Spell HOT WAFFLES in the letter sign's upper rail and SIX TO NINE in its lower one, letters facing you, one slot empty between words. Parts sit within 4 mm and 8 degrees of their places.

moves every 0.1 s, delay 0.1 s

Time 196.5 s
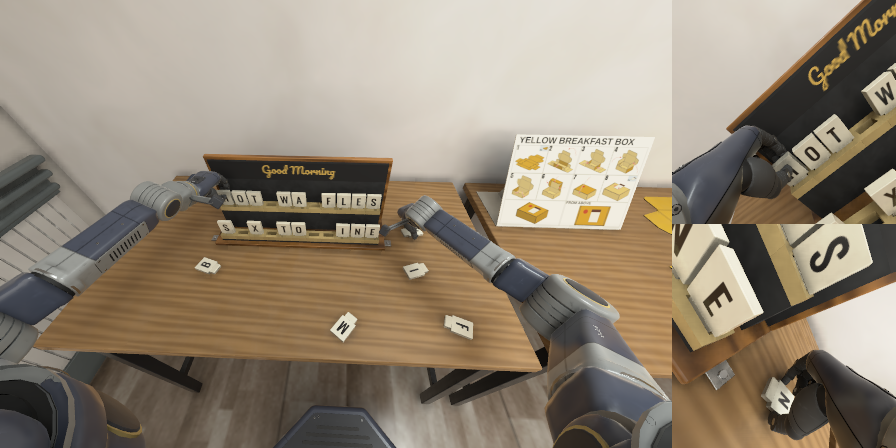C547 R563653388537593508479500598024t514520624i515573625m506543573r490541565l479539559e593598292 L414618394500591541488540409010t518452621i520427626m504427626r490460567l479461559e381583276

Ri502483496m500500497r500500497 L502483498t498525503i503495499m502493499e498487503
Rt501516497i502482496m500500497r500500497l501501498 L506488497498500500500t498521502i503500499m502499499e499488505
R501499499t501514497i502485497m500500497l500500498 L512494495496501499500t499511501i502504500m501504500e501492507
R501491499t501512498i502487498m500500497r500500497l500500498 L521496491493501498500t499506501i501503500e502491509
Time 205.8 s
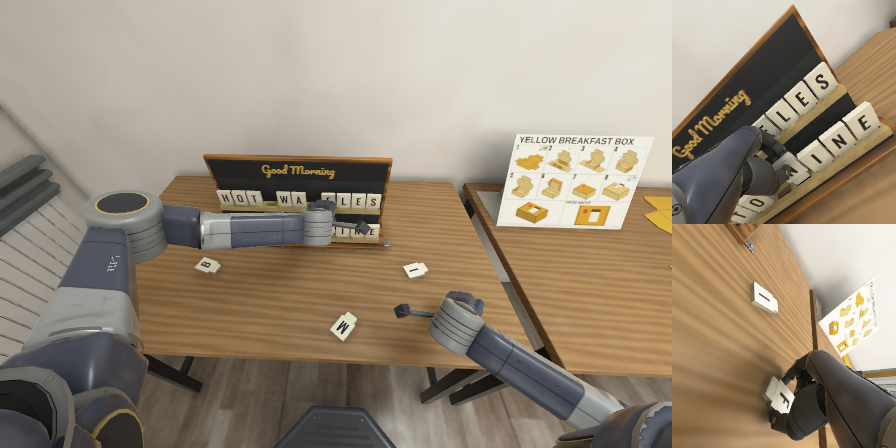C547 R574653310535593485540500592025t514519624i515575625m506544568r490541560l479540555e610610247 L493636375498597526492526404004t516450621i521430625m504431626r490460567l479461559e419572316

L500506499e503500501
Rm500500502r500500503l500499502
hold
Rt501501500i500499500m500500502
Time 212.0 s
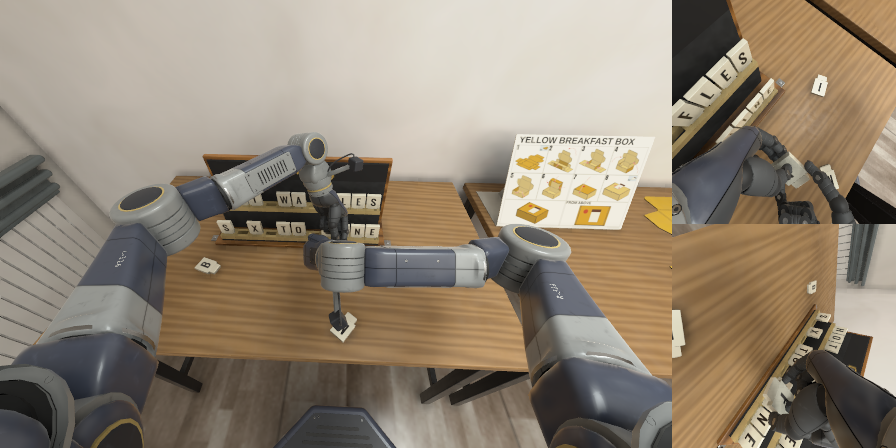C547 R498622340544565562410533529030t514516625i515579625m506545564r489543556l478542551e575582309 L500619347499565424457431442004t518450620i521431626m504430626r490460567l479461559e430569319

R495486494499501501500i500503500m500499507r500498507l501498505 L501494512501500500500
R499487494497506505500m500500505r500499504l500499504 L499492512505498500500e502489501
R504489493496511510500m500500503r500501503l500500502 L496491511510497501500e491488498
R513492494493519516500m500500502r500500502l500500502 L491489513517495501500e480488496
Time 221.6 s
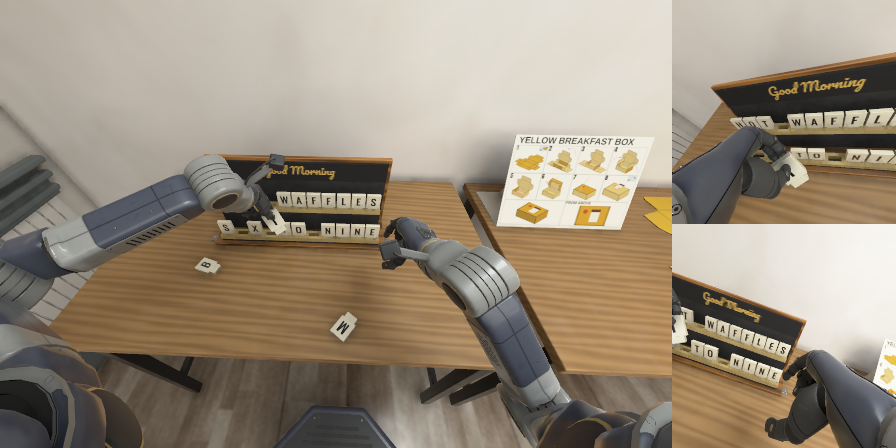C547 R532608331473593524509477597038t515510624i515583625m507543574r490541566l479539559e586625263 L452610362524596512534503406004t517449619i521430625m504431625r490460567l479461559e383570286

R540507482490488486500 L442513516520522521500e477508451
R538508482491489487500 L450513517518520518500e484506459
R536508483491489487500 L460513517514516514500e490505471
R531506486492490489500 L473512517510511510500e497505488
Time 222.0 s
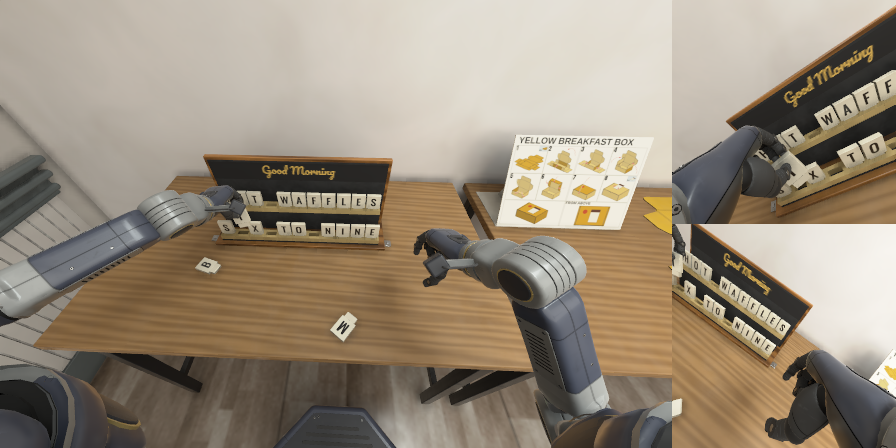C547 R550611323490599507488492599038t515510624i515583625m507543574r490541566l478539560e595622257 L429617371504594533499533406003t518449619i521429625m504431625r490460567l479461559e376572269

R524505490494493491500 L484510517506506506500
R516503493496496494500 L493507513503503503500
R510502495498497497500 L499504508
hold
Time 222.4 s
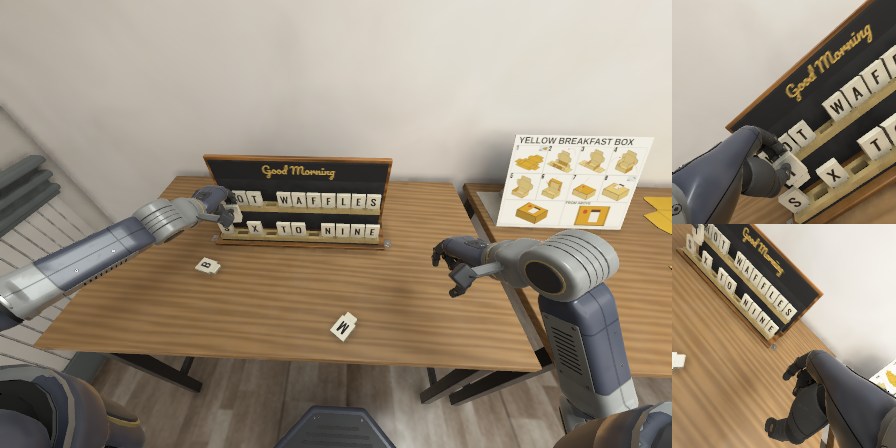C547 R558613319499600500480499598038t515510624i515583625m507543574r490541566l478539560e598620254 L424620377501593538491538408003t518449619i521429625m504431625r490460567l479461559e376573269

R501500498
hold
hold
L500504501499502500500
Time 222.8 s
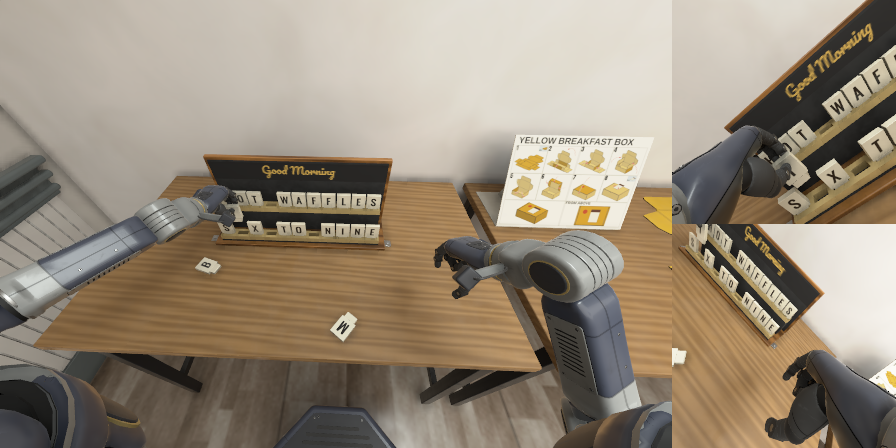C547 R558613319500600500479499598038t515510624i515583625m507543574r490541566l478539560e598620254 L424620377501592538492538408003t518449619i521429625m504431625r490460567l479461559e376574269

L500509503498503500500
L500515502498503500500
L500521501498503501500
L501523500
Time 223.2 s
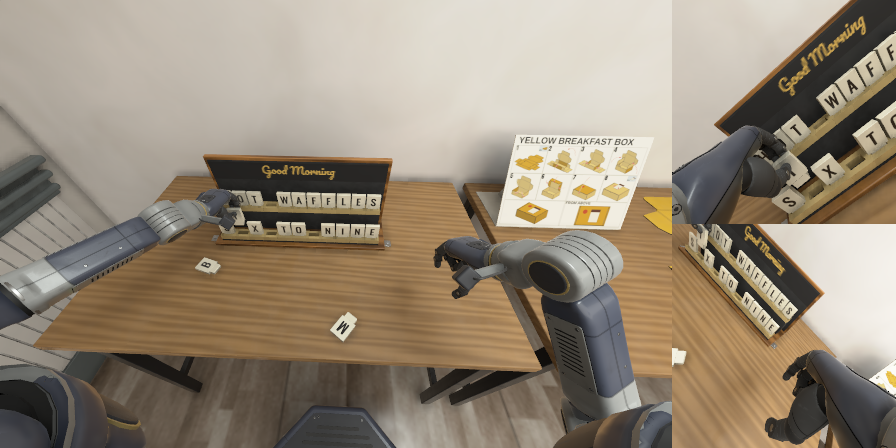C547 R558613319500600500479500598038t515510624i515583625m507543574r490541566l478539560e598620254 L424627378502594535487535407003t518449619i521429625m504431625r490460567l479461559e377574271

L501521500
L500518499
L500514499500500500500
L500511499
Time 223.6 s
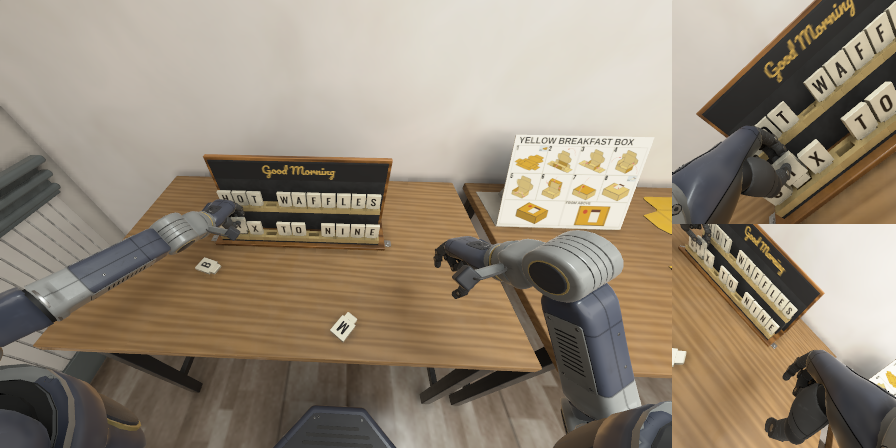C547 R558613319500600500479499598038t515510624i515583625m507543574r490541566l478539560e598620254 L424636379502594535487534407003t518449619i521429625m504431625r490460567l479461559e378581271

L500510499
hold
hold
L501500499
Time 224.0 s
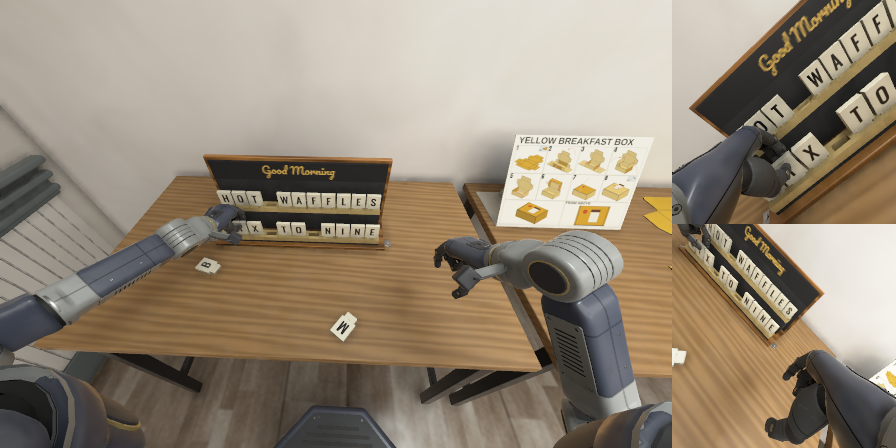C547 R558613319500600500479499598038t515510624i515583625m507543574r490541566l478539560e598620254 L424639379502594535487535407003t518449619i521429625m504431625r490460567l479461559e379583271

hold
Lt499500500i500509498m500501500
R500499500 L500499499i500503499
Lt500500499i500499500m500499500
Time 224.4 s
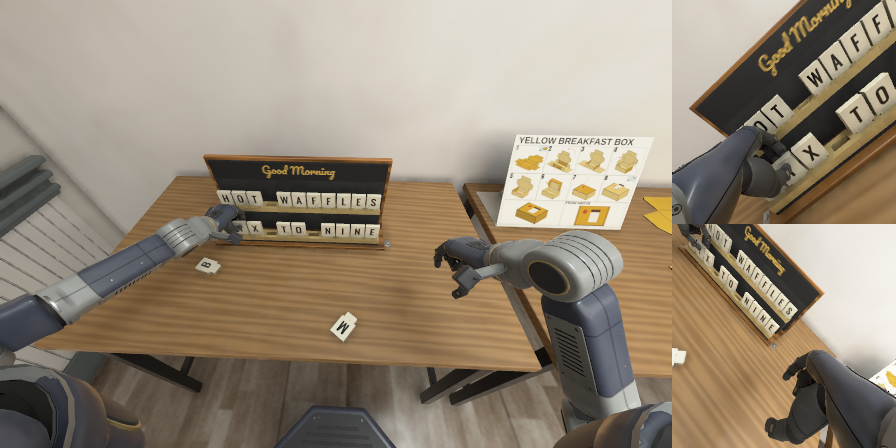C547 R558613319499600500479499598038t515510624i515583625m507543574r490541566l478539560e598620255 L424638379502594535487535407006t517451620i521430625m504430625r490460567l479461559e379583271

R501498501 L500499499t500500499i500497500m500498499
R501497503 L500497499t500502500i500496500m500497500e499492504
R500496504 L500490499t500504500i500496500m500496500e498488504
R500495504 L501485499t499523503i501491500m501491500
